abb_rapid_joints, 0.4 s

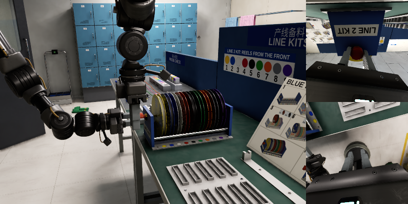R joints 90 31 -123 108 -58 -9 0, 458 -239 177, -1 0 -100, -26 -96 0, 24. L joints 20 -3 -75 47 55 3 25, 582 -11 98, 97 -25 -1, 25 94 25, 35. Torso joints 925. Base. Camera 210 -798 413, 46 84 -28, 87 -49 -3
T_ROB_R: MoveAbsJ [90.0,30.7,-122.8,108.0,-58.5,-9.1,-0.1], vmax, fine, tool0;
T_ROB_R: g_MoveTo 23.7;
T_ROB_L: MoveAbsJ [20.4,-2.9,-75.3,46.9,54.8,3.1,24.8], vmax, fine, tool0;
T_ROB_L: g_MoveTo 35.3;
Set_torso [924.8];
Set_base [0.0,0.0,0.0];

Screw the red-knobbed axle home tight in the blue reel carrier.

T_ROB_R: MoveAbsJ [90.1,30.7,-122.8,108.2,-58.5,-9.2,0.0], vmax, fine, tool0;
T_ROB_L: MoveAbsJ [25.0,-2.9,-89.9,42.2,61.8,-5.7,-17.2], vmax, fine, tool0;
T_ROB_L: g_MoveTo 29.4;
